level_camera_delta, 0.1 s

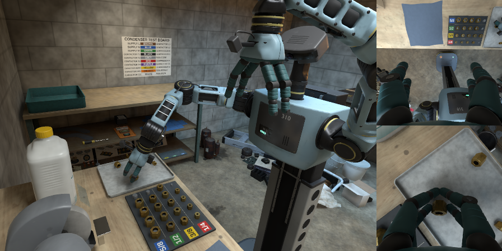R -206 539 762, -42 90 6, 11 -1 99, 0, tips 19 -5 131, 19 8 131, -19 22 131, -19 -22 131. L 152 128 478, 0 100 0, -52 0 86, 112, tips 19 66 131, 19 -66 131, -19 -66 131, -19 66 131. Base. Camera 581, 2 38 92, 100 -5 0

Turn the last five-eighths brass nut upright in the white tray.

R492505499497491471500t500503499i500496498m500494499r500506498 L500500500500500500500 B500500500
